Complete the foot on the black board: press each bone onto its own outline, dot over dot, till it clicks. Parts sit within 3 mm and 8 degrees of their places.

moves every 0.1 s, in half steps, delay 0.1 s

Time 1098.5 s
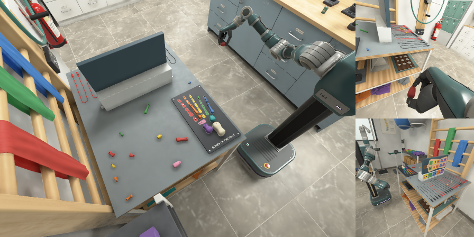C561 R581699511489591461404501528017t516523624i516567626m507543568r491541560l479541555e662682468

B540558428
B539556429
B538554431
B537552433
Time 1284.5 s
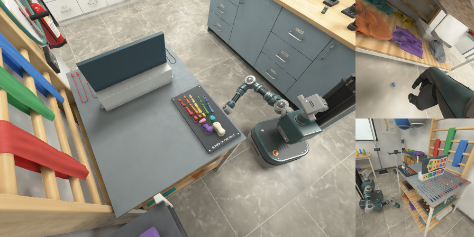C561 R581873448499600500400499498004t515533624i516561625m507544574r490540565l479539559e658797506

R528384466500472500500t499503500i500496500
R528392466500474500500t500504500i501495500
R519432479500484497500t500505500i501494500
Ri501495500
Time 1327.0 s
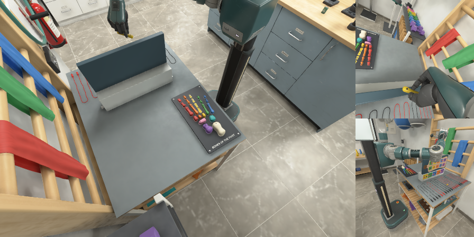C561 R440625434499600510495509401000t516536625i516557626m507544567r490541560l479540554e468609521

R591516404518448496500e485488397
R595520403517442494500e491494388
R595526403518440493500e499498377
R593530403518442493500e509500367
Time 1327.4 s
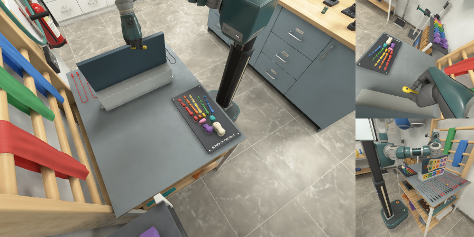C561 R459629415496598522532522408000t516536625i516557626m507544567r490541560l479540554e465607499

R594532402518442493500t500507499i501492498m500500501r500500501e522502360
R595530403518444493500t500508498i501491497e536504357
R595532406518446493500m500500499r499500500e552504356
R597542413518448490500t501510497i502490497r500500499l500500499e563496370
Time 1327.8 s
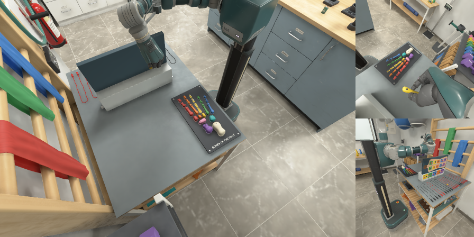C561 R481636392488593534572532438000t515535625i516556626m507544568r490541560l479540554e473607461

R597556424517452489500t502511497m500501498r500501498e570502377
R594572441516454490500t502512496i502489496m500501498r500501498l500501498e570524400
R589590460516454487500m500500497r500501498l500501498e568542416
R581602479513456487500m500500497r500501498
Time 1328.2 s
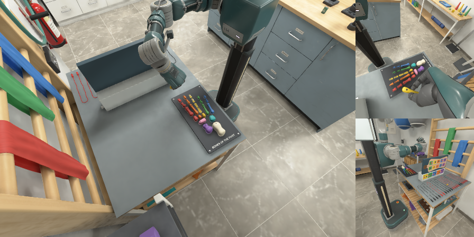C561 R498647378483590540590531469000t516535625i517555626m507545566r490542559l478541553e485609443

R576610495511458489500r500501498l500501499e550552451
R569616510510460490500e540554466
R564616519509460489500e537564475
R558616527506460486500e531570483
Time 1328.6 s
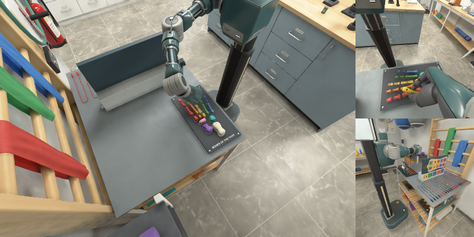C561 R514671376477587543597525502000t516535625i516555626m507545563r490543556l478542551e496620432

R554612534504460484500t501510497i501491497e527570493
R542600540504464484500t501509498i501492498m500500501l501499500e523570500
R535584541503468483500i501493498r500499501l501499501
R522562537502474484500t501507498i501493498m500500503r500499502l501499502
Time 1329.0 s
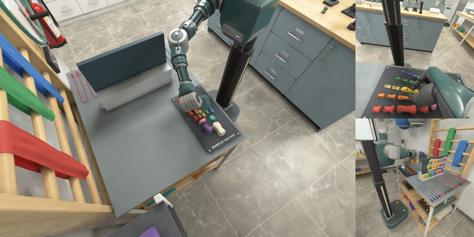C561 R525695383475588540594513531000t516535625i516556626m507545563r490543556l478542551e501635431

R514542531500482489500r500499503
R508522517500490494500m500499503l500499502
R503506506
hold
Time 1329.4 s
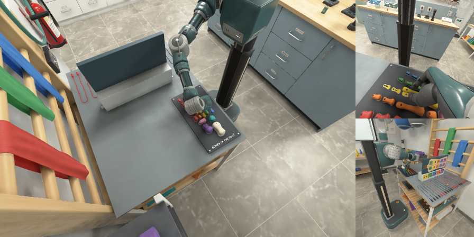C561 R529705389477590537589505545000t516535625i516556626m507544566r490542559l479541554e502643433

hold
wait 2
R500498503
hold
hold
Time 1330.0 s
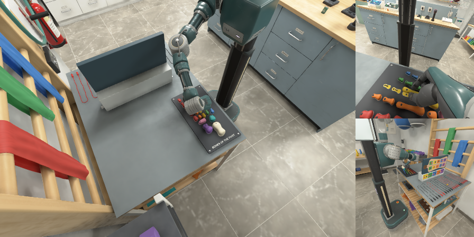C561 R528705389477590537589505545000t516535625i516556626m507544567r490542560l478540554e502643433

hold
R501508499499502499500
R499514496497504500500
R500518497497504500500
R501518501
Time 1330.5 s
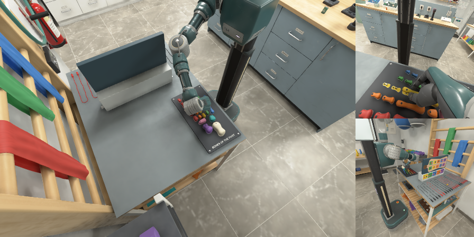C561 R528707389478590536590505543000t516535625i516556626m507544567r490542560l478540554e502643433

R503514503
R501510501
R503508500
R503508500
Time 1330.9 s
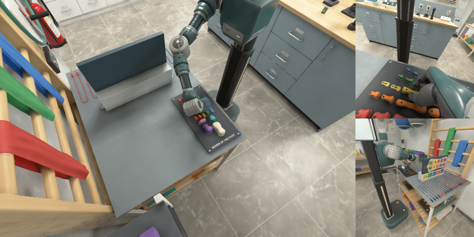C561 R528710389478591536590505543000t516535625i516556626m507544567r490542560l478540554e503645433

R501506501r500499501
R501502501m500500501
hold
Rt500508498
Rt500506498i501494498
Rt500502499i500498499
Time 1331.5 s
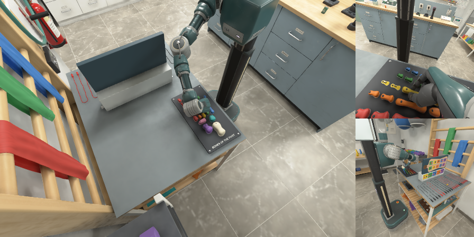C561 R528711389478591536590505543000t517535625i516556626m507544568r490541560l478540554e503645433

Rt500499500i500501500
Rt500499500i500501500
Rt500498500i500502500
Rt500497500i500502500
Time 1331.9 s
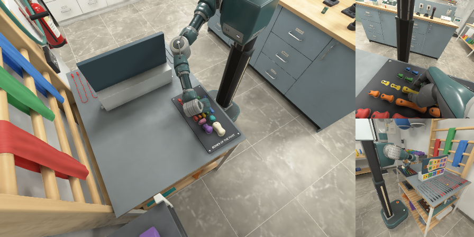C561 R528711389478591536590505543001t517534625i516557626m507544568r490541560l478540554e503645433

Rt500495500i499506500m500500501r500500501l500500501
Rt499497500m500500502r500500502l500499502
Rt499500499i500503499m500499503r500499504l501499503
Ri500500499m499499503l501499503
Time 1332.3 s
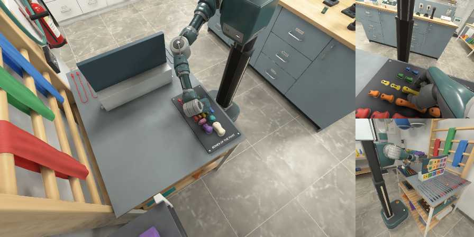C561 R528711389478591536590505543008t516530625i515562626m507544569r490541561l478540555e503645433

R501498501t499502500m499500502r500500502
R501492501m500500502r500500502l500500502
R501486501m500501502
R501482501
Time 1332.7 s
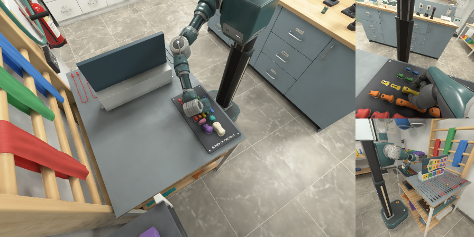C561 R528710389478591536590505543006t515532625i516562625m506543572r490540565l479539558e503645433

R501480501t500503500i500498500
R501486499494500494500t500506499i500496500
R501496496489502489500
R501502496486502486500t500505500i501495500e483500514
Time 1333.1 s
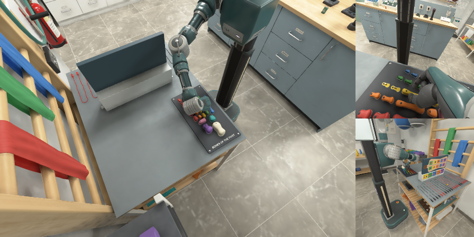C561 R528707388481592533590503543001t515536624i516560625m506544574r490540566l479539559e500644435

R501502496486500489500i501495500
R500502497492500494500t500503500i501495500
R503504500497500497500t499504500i500495500
R503508500t500502499i500498499
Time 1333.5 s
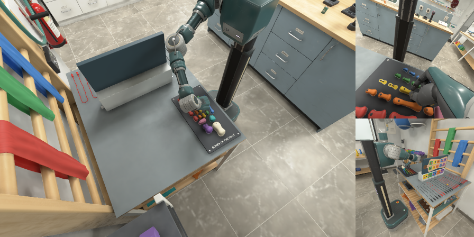C561 R528708387488596526591500542000t515540624i517554626m506544574r490540566l479539559e498644437

R501512501t500507498i501493498m500500499r500500499l500500499
R501516501t501513495i502487495m500500497r500500497l501500497
R501520501t501511497i502490497
R501526501t501514495i502486494m500500497r500500497l501501497
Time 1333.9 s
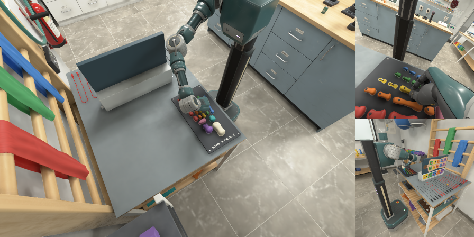C561 R529709387488596526591500542000t515542624i517551625m506544573r490540565l479539558e499645437

R501530501m500500497r500500497l501501497
Rm500500497r500500497
Rm500500497r500500497l500500498
hold
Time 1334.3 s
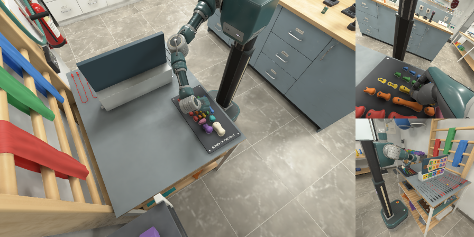C561 R529710387488596526591500542000t517542624i517551625m506544568r491540560l479540554e500646436

Rm500500497r500501497l500500498
R500526503
R500508503m500500497l500501499
R497484500500502500500i502487495r499501499
R490450487503512503500t499507497i501494497m500500501r499500501l500500501
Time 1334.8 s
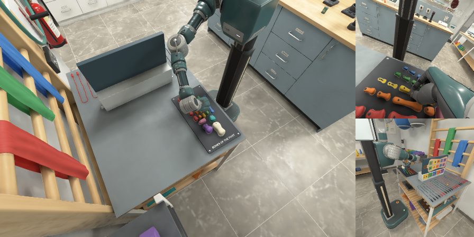C561 R529709387488596526591500542000t517543624i517551625m506544565r491541557l479540552e499646436

R483418474507524504500t499494500i499505500m500498504r500499506l500499503
R473398464510536507500t499486501i499513500m500500506r500499505l500499507e494442480
R463388460511542509500t499486500i498513500m500500504e494430480
R455384463511546509500t500490500i499510500m500500503r500500502e492422486
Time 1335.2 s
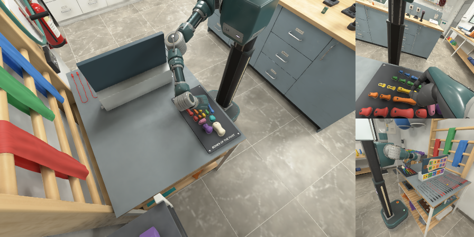C561 R525694382490594533596501527000t515537624i516556625m506543568r490540562l478539555e497638435

R448388470511548511500m500500502r500500502e490424493
R439394476507542518500m500500502r500500502l501500501e493428493
R436400481503532525500m500500502r500500502e497428494
R448408498497528525500m500500502r500500502
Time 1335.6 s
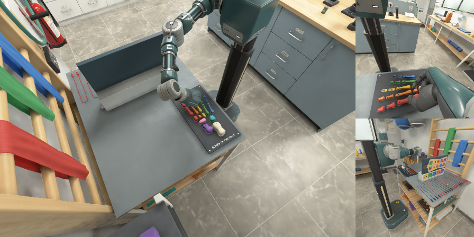C561 R513670375493591542599510494012t515528624i515566625m506543571r490540564l478539559e495622433

R466418514490528518500m500500502
R477436520489526508500
R484454515493522501500
R493478507497512500500
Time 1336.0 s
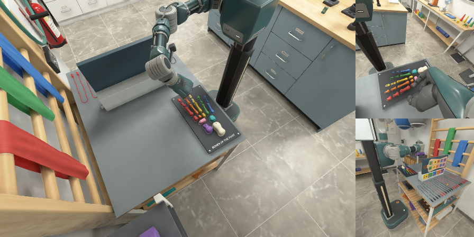C561 R503652376491592539593522471012t515527624i515567625m506543574r490540566l479539560e485609442

R500494500500504500500
hold
hold
hold
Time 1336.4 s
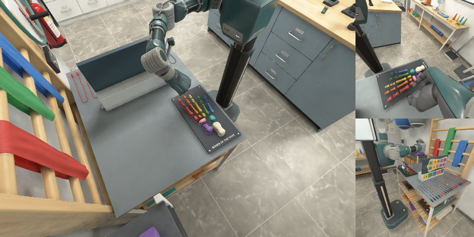C561 R502650376492592539592522467012t515527624i515567625m506543574r490540566l479539560e485609443

hold
R504500501
R504502501
hold
hold
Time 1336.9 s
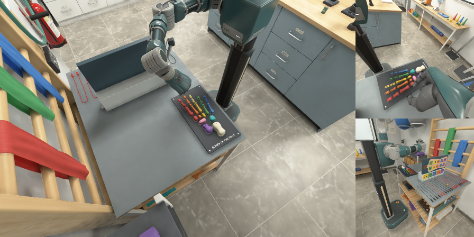C561 R503650376492592539592521467012t515527624i515567625m506543574r490540566l479539560e485609443

hold
R496482516499514499500
R484462532496528499500e460482559
R466446554494542497500e446476587
R456438566493554496500e441478611
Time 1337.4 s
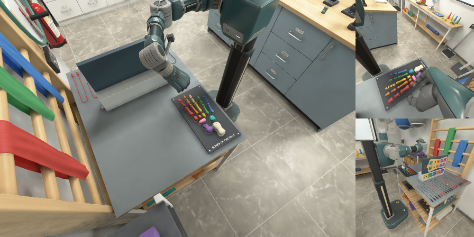C561 R500645381498593537587520454012t515527624i515567625m506543574r490540566l479539560e477606454

R444434575490564496500e444478631
R436436580490568499500
R432444584490570499500
R426452584490570499500
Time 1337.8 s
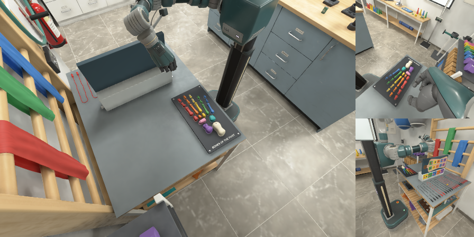C561 R489633395514595529561515422012t515527624i515567625m506543574r490540566l479539560e468603477

R420462584492570500500e496490639
R416468586493568501500
R416474589494568503500
R416482589496570504500
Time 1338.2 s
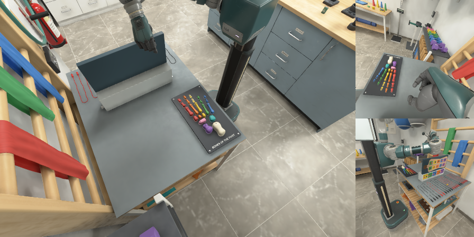C561 R472624412525596511514508401012t515527624i515567625m506543574r490540566l479539560e467601507

R416490589496570504500
R416500589497568503500e532510592
R420516587500568500500e533514582
R425532583500570500500e532518569
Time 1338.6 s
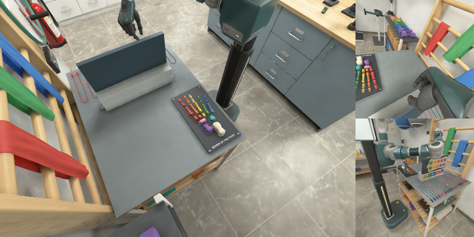C561 R452622431524597495462504408012t515527624i515567625m506543574r490540566l479539560e472603530

R429552579499570499500
R430566575497568497500
R432582570496568499500
R436590566494570500500
